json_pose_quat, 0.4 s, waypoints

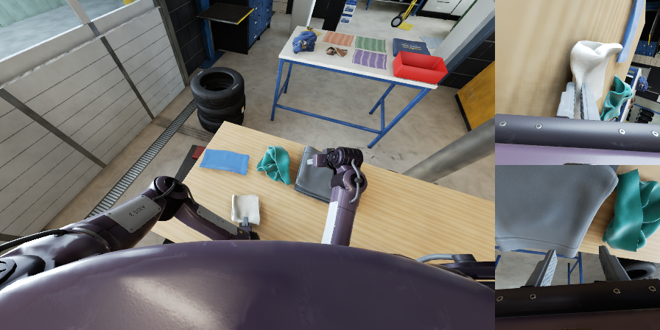R 512 -301 960, 50 0 -87, -1 100 0, 60. L 298 8 826, 82 0 -57, 57 0 82, 8. Base. Head 0 58. Camera 123 -1 1561, 53 0 -85, 0 -100 0
{"right": {"position": [0.512, -0.301, 0.960], "rotation": [0.259, -0.003, 0.966, 0.000], "gripper": 0.060}, "left": {"position": [0.298, 0.008, 0.826], "rotation": [0.325, 0.628, 0.626, 0.329], "gripper": 0.008}, "base": [0.000, 0.000, 0.000], "head": [0.001, 1.011]}

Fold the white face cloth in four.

{"right": {"position": [0.512, -0.299, 0.961]}, "left": {"position": [0.299, 0.009, 0.826], "rotation": [0.326, 0.627, 0.626, 0.329], "gripper": 0.006}}
